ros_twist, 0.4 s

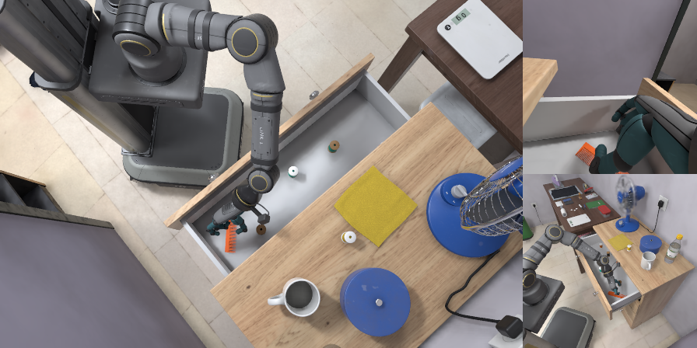R 276 -425 89, 11 -57 -81, -98 -18 -1, 27, tips 13 12 91, 13 66 92, 5 37 62. Camera 359 -459 1201, -1 18 -98, 100 8 1

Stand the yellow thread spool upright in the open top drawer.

twist: {linear: {x: 0.154, y: 0.021, z: 0.124}, angular: {x: -0.06, y: -0.05, z: 0.56}}
gripper: {position: 0.027}
thumb: {thumb_x: 0.000, thumb_y: 0.000, thumb_z: 0.000}
index: {index_x: 0.000, index_y: 0.000, index_z: 0.000}
middle: {middle_x: 0.000, middle_y: 0.000, middle_z: 0.000}
